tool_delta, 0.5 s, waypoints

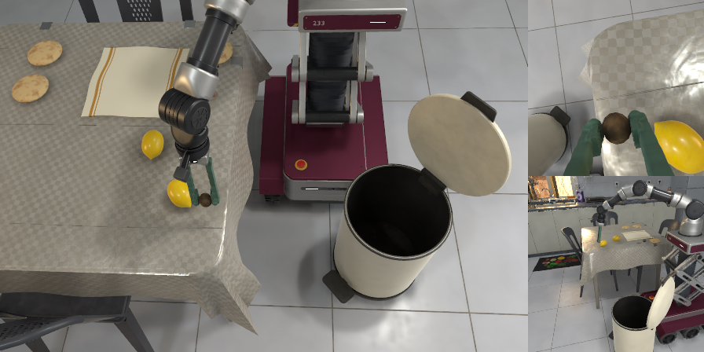R -190 908 477, 0 98 -21, -100 -1 -1, 28. Camera 1745, -5 86 50, 100 6 0

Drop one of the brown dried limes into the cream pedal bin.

R463324459500497500497
